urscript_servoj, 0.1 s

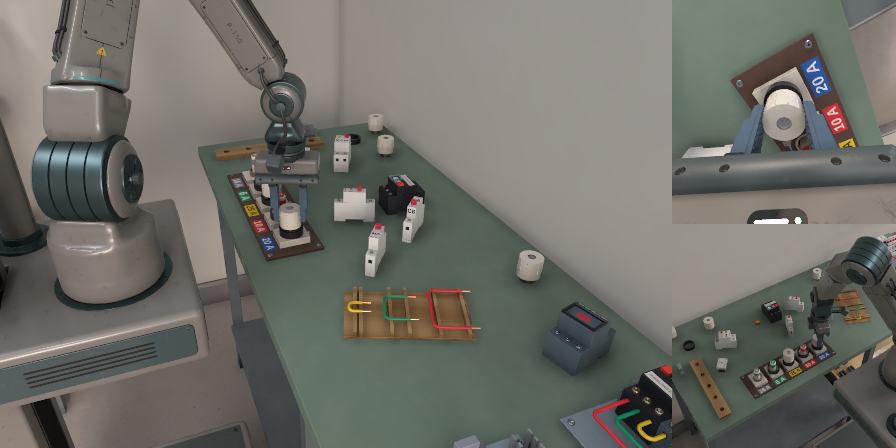R joints -67 29 -50 138 47 31 91, 367 129 862, 0 0 -100, -92 40 0, 38. Torso joints 502. Base. Camera 137 -729 1378, 30 80 -52, 94 -35 0
servoj([-1.1615, 0.5132, -0.8759, 2.4046, 0.8272, 0.5446, 1.5870])
rq_move(166)
set_torso([0.502])
set_base([0.000, 0.000, 0.0000])

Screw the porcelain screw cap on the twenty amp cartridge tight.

servoj([-1.1561, 0.5153, -0.8718, 2.4041, 0.8304, 0.5424, 1.5825])
rq_move(134)
set_base([0.000, 0.000, 0.0002])
